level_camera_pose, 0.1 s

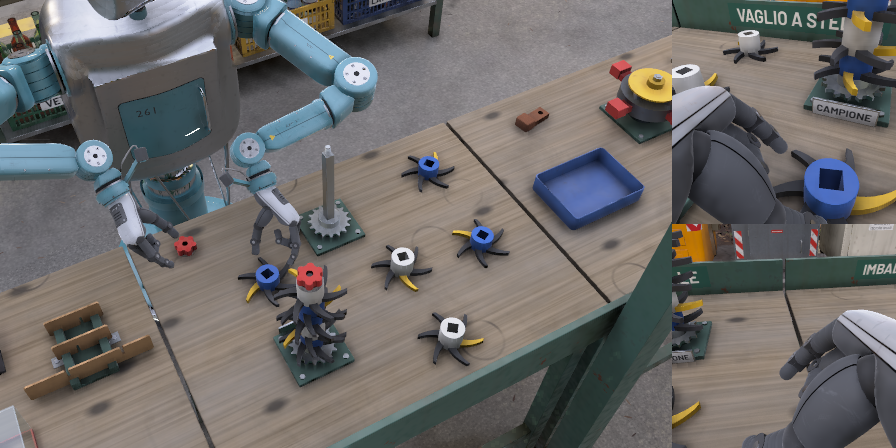R -327 1140 870, 64 76 1, 2 0 -100, 38, tips 15 10 125, 15 83 125, 6 43 74. L -132 1220 915, -21 79 -58, -94 0 33, 42, tips 15 -7 125, 16 -86 125, 6 -44 74. Base. Camera 1274, 0 77 63, 100 0 0
R418785468564576501502500400038t500500500i500500500m500500500 L467805479479579442406500533042t500500500i500500500m500500500 B500500500

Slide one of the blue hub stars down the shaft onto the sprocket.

L465808474479579442406500533036t500495500i500506501
